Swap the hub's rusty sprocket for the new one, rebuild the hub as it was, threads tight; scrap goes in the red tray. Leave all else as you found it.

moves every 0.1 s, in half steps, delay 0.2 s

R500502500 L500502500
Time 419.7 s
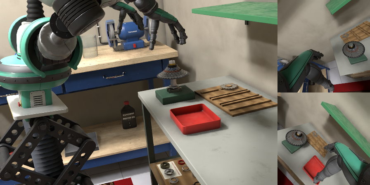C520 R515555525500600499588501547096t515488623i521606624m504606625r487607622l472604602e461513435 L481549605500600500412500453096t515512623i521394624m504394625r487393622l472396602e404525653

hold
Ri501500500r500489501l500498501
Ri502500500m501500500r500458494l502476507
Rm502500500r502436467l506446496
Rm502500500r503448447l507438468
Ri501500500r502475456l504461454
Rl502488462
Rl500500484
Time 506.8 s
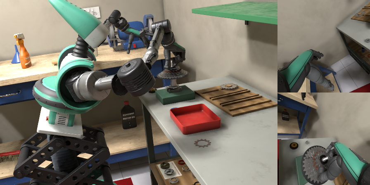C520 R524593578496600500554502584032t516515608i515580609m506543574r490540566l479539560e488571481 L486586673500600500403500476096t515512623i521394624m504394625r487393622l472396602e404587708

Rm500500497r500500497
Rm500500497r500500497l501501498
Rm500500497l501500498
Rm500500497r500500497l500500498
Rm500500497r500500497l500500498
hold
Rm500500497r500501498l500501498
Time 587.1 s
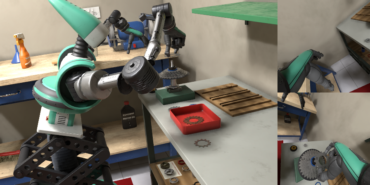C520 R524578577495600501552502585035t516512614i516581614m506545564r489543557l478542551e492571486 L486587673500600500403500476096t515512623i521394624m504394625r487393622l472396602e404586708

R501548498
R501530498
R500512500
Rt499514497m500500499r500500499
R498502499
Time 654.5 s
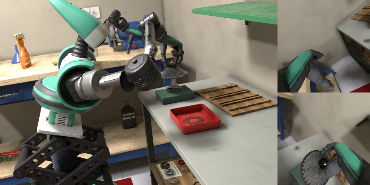C520 R524587584500600500583500556052t512510625i524578625m506578625r490540566l478539560e493570489 L485586673500600500403500476096t515512623i521394624m504394625r487393622l472396602e404587708

R554502499500484500500t501509500
R550502471500484500500t497509499
R530504446501482498500t493506499
R500504437501482498500t491499500
R469504447500482500500t492494501
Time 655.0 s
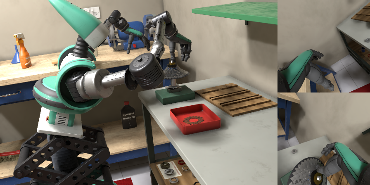C520 R534587587500600500573500568040t521522624i524578625m506578625r490540566l478539560e497571494 L485587674500600500403500476096t515512623i521394624m504394625r487393622l472396602e404587708

R445502467500482500500t495489501
R436502499500482500500t499488501e486500480
R440504530499482502500t503490501e501490505
R464502553499482502500t506494501
R492504560499482502500t505498500
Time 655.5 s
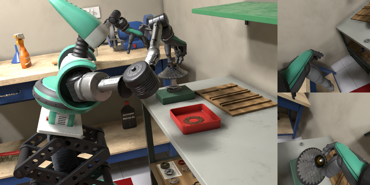C520 R525587579501600501562499579048t509515624i524578625m506578625r490540566l478539560e491574484 L486586673500600500403500476096t515512623i521394624m504394625r487393622l472396602e404587708

R525504552500482500500t504501500
R545504534500482500500t502503500
R555502502501484498500t499507500
R553502473501484498500t494506500
R533502448501482498500t490502500
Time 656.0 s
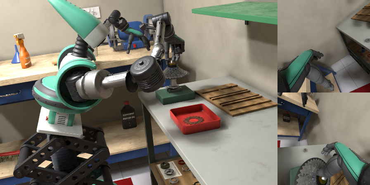C520 R527587592500600500548501588051t523512624i524578625m506578625r490540566l478539560e497573494 L485586673500600500403500476096t515512623i521394624m504394625r487393622l472396602e404586708

R508504435500482500500t489496500
R473504440500482500500t492489501e475508452
R447502459500482500500t497487501e474502457
R435502492500482500500t500489501
R440502523500482500500t503493501
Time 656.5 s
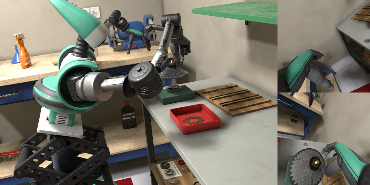C520 R529587580500600500535500594043t509520624i524578625m506578625r490540566l478539560e495577489 L486587673500600500403500476096t515512623i521394624m504394625r487393622l472396602e404586708

R461504547499482502500t504500500
R487502557499482502500t504503500
R518502552500482500500t503506500
R540502538500482500500t501509500
R555504509500484500500t497509499
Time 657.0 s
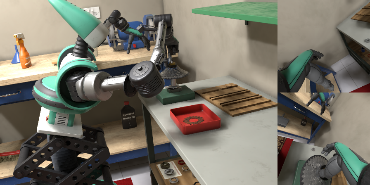C520 R519587588500600500519500598054t516509625i524578625m506578625r490540566l478539560e496576491 L485586673500600500403500476096t515512623i521394624m504394625r487393622l472396602e404586708

R558504481500484500500t492506499
R540504452501482498500t491500500
R512504437501482498500t492495501e485506466
R479502437500482500500t495490501
R456502448500484500500t500489501
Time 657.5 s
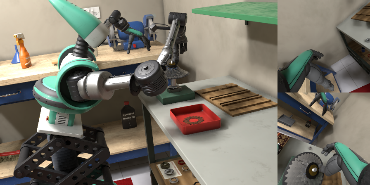C520 R530587587500600500504500600036t514526623i524578625m506578625r490540566l478539560e499578497 L486587674500600500403500476096t515512623i521394624m504394625r487393622l472396602e404586708

R463502469500490500500t504490501
Rt506494501
Rt504499500
Rt503502500
hold
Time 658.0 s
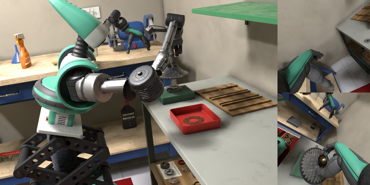C520 R523587578500600500495500600050t513513624i524578625m506578625r490540566l478539560e495580489 L485586673500600500403500476096t515512623i521394624m504394625r487393622l472396602e404587708

hold
R476502514t500501500
R457502530
R462502549
R486502559
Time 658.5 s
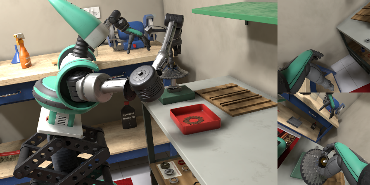C520 R521588580500600500495500600048t515515624i524578625m506578625r490540566l478539560e495580489 L486586673500600500403500476096t515512623i521394624m504394625r487393622l472396602e404587708

R517502557500498500500t500505500e523486551
R543502542t498506500e519488546
R560502512t493507499e512494530
R562504481t490502499e503500506
R544504454t491497500
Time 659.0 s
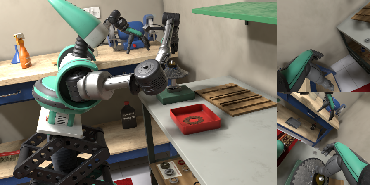C520 R522587592500600500494500600044t522519624i524578625m506578625r490540566l478539560e499577498 L485586673500600500403500476096t515512623i521394624m504394625r487393622l472396602e404587708

R518504438t494493501
R483502439t497490501
R461502449t501490501
R466502471t504492501
R486502489t505497501
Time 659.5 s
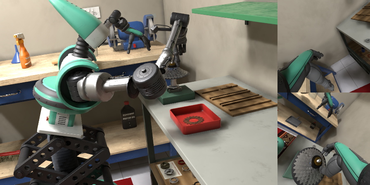C520 R527588581500600500494500600044t508518624i524578625m506578625r490540566l478539560e498579493 L486586673500600500403500476096t515512623i521394624m504394625r487393622l472396602e404587708

Rt504501500
hold
Rt501503500
hold
hold
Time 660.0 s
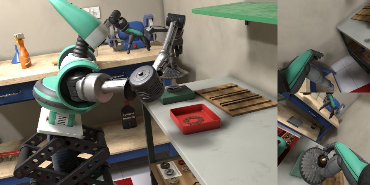C520 R524588578500600500494500600047t515515624i524578625m506578625r490540566l478539560e495580489 L486586673500600500403500476096t515512623i521394624m504394625r487393622l472396602e404587708

R501502498
Rt500505500i499495500m500495500
R499502497
Rt500505500m500495500
Rt500504500i500496500m500500499
Rt500499500i500496500
Rt501506499i500498500m500496499
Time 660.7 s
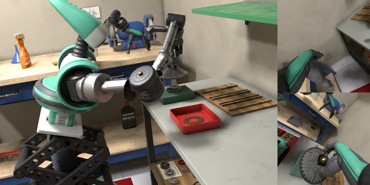C520 R524588578500600500494500600039t515520625i523573625m506575626r490540566l478539560e495580489 L486586673500600500403500476096t515512623i521394624m504394625r487393622l472396602e404587708

Rt502519495i499492498m500490498r500501498l501500498
Rt503532490i498486496m499484496r500500497
R498502499500522500500t504535488i498483496m499481494l501501497
R498502499500560500500i498483496r500500497e477484468
R498502499500590500500t504531490i499484496m500486496r500500497l501500497
R497502501500602500500t504524493i499487497m500489497r500500497l500500498
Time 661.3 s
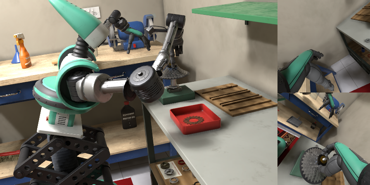C520 R524588578500600500499500600034t514523624i523572625m506572625r490540564l479539558e495580488 L486586673500600500403500476096t515512623i521394624m504394625r487393622l472396602e404587708

R499502502500604500500t504527491i498485496m500487496r500500497l500500498
R500504500500604500500t507531489i496483495m500485495r500501497l500500498
R500504500500604500500t507534488i496482495m500483495l500501498e510456529
R499502502500604500500t506531489i497483495m500485495r500501497l500501498
R499502502502604501500t504525492i498486496m500488496l500501498
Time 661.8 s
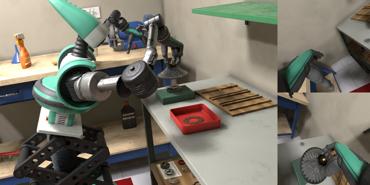C520 R523588578500600500574500567034t513523624i525572625m506573625r490540559l479540554e491573484 L485586673500600500403500476096t515512623i521394624m504394625r487393622l472396602e404586708

R501504503502604501500i497485496r500501498l500501498e517440570
R500504500500582500500t506529491i496483496m500486496e501432557
R500502500498544499500t506533488i497483495m500485495r499502499
Rt505526493i497487497m500489497
Rt506528491i497485496m500487496
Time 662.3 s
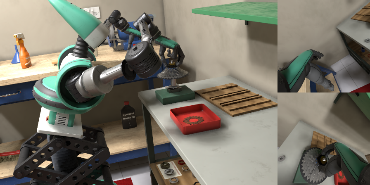C520 R523588578501600501599499487034t514523624i524571625m506572624r490542556l478541551e494560498 L486586673500600500403500476096t515512623i521394624m504394625r487393622l472396602e404587708

Rt506531490i497483496m500486496
Rt506535488i498482495m500484495
hold
R499504502502522501500e493472517
R498504503501564503500t504534488i497481495e480428549
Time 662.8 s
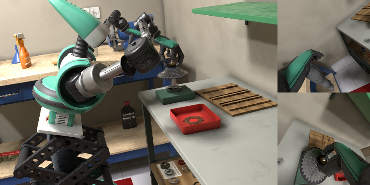C520 R523588578502600500598499481034t515523624i524572625m505572625r490543556l478542551e494558499 L486586673500600500403500476096t515512623i521394624m504394625r487393622l472396602e404586708

R499504502500574500500t502518496i498490498m500492498e474420559
R499504502500546500500t501500500i499500500m500499500
R498504499500516500500t503499500i499500500m499500500
Rt503498500i499501500m500501500
Rt502498500i500502500m500501500
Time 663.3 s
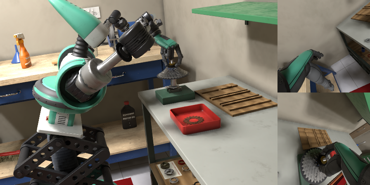C520 R524588579502600500585498447035t512523624i525573626m505573625r490543556l478542551e491546508 L485587674500600500403500476096t515512623i521394624m504394625r487393622l472396602e404587708

Rt501498500i500503500m500502500
Rt501494500i500505499m501506500r500499504l501498502
Rt501495500m501507500l501497503
Rt500497500i499502500m502507501r500498507l501498505
Rm501501500r500500504
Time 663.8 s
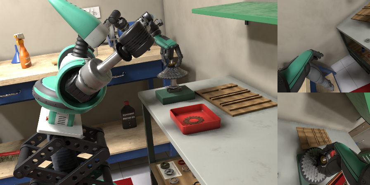C520 R523588579502600500584499445042t515518624i524576626m505576625r490543556l478541551e491546508 L485586673500600500403500476096t515512623i521394624m504394625r487393622l472396602e404587708

Rm500497500r500501503
Ri500499500r500500502l500500502
Rr500500502
Rl500500502
Rr500499501
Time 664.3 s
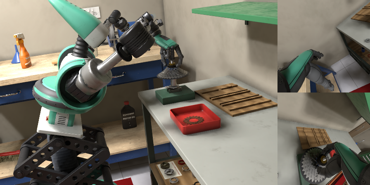C520 R523588579501600500584499445048t515515624i524578626m506578625r490542563l478539557e491546508 L486586673500600500403500476096t515512623i521394624m504394625r487393622l472396602e404587708

Rr500499501l501500502
R500500500497500501500
R500500500497478501500r500499501
R498502499499440502500e491514448
R499502497499410502500
R499500495499398502500
R499502497499396502500e483548415
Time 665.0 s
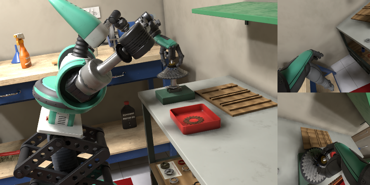C520 R523588579500600499592499462047t515515624i524578625m506578625r490540566l479539560e490548504 L486587673500600500403500476096t515512623i521394624m504394625r487393622l472396602e404586708

R501502498502396501500
R500502500502396501500
R499502497502396501500
R501502498501396503500e497544470
R502502497501396503500
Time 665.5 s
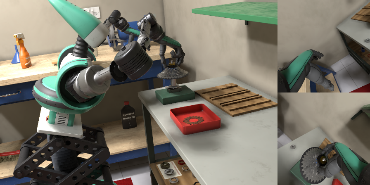C520 R523588578500600498587501549047t515515624i524578625m506578625r490540566l479539560e487560485 L486586673500600500403500476096t515512623i521394624m504394625r487393622l472396602e404586708

R503502499501396503500
R502502501501396503500e529522526
R500502500502416501500
R500502500501456498500
hold
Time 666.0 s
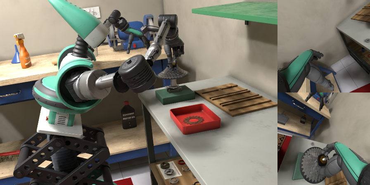C520 R524588578500600498514502599047t515515624i524578625m506578625r490540566l479539560e490569484 L486586673500600500403500476096t515512623i521394624m504394625r487393622l472396602e404586708

R498502499500498500500
Rt500505500i500495500m500496500
R500502500
Ri500495500m500496500
Rt500504500i500495500m500501500
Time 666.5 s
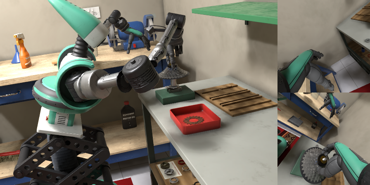C520 R524588578500600499494501600046t515516624i524577625m506577625r490540566l479539560e492570486 L486586673500600500403500476096t515512623i521394624m504394625r487393622l472396602e404586708

Rt500499500i500495500m500501500
Rt500505499i500497499m500497499
Rt501519496i499491498m500490498r500501498l500500498
Rt503531491i498485496m500485496r500500497
R498502499500522500500l501500497
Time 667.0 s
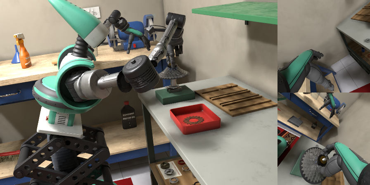C520 R524588578500600499494501600039t515520624i524572626m506576625r490540566l479539560e492570486 L486586673500600500403500476096t515512623i521394624m504394625r487393622l472396602e404586708

R498502499498562499500t502529491i498484496m500483495r500500497l501501497
R500502500498592499500t503530490i498484496m499481494r500500497
R501502498501602498500t506533488i498483495m498478492l500500498e473470479
R500502500501602498500i497482495m499480493r500500497l500500498
R502502501499604497500t508532489l500500498
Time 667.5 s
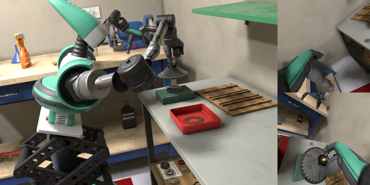C520 R523588578500600498538502593035t512523624i525571625m507575626r490540561l479540556e488569483 L485586673500600500403500476096t515512623i521394624m504394625r487393622l472396602e404586708

R505502499498606499500t506532489m499481493r500501497l500501498e502448532
R509504493498606499500
R505506491498606499500t504531489i497485495r500501498l500501498e511438564
R504504493498606499500e512440577
R502504492498584499500
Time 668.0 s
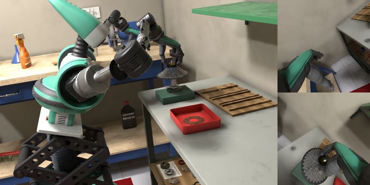C520 R523588579500600500596500529032t516525624i525568625m507575626r490541558l478540553e487558487 L485586674500600500403500476096t515512623i521394624m504394625r487393622l472396602e404586708

R502504489497546501500r500501499l500501499
R499504486496518502500
R500504484
hold
R500504484496528502500
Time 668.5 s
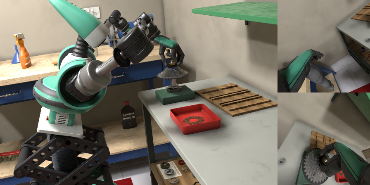C520 R523588581502600500599498484031t508525623i527567625m509577626r490542556l478542551e489549499 L486587674500600500403500476096t515512623i521394624m504394625r487393622l472396602e404587708

R500504484498570503500
R499504483496580502500t505516496i497493498m498489497e505472566
R496504486497550501500t498500500i501502501m500499500
Rt495499499i501501500m501502500
R494504490498506503500t495498499i500501500m501503500
